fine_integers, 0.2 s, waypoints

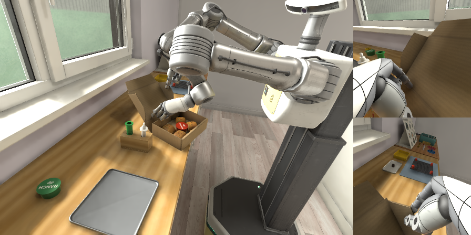R 602 -29 165, 34 -2 -94, -8 -100 -1, 0, tips 18 45 133, 19 59 135, 7 48 67, -11 47 60. L 599 99 60, 52 -30 -80, -65 -74 -15, 45, tips 12 -9 134, 16 -92 135, 6 -47 80, -11 -44 71. Base. Camera 400 825 468, 15 -86 -48, -98 -21 7
60183,-2869,16489,30888,-1226,5447,0,1776,4542,13339,1876,5883,13492,728,4843,6749,-1086,4664,6049,59880,9870,5979,26888,-10906,9529,4460,1167,-852,13416,1613,-9188,13539,624,-4676,8049,-1081,-4401,7133,0,0,0

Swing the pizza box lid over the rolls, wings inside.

60127,-2861,16565,30897,-1188,5396,0,2077,6646,12438,2174,3670,12442,725,4842,6736,-1085,4613,6038,59887,9856,5953,26872,-10916,9516,4702,1171,-774,13415,1608,-9559,13539,623,-4680,7994,-1083,-4329,7108,12,0,1
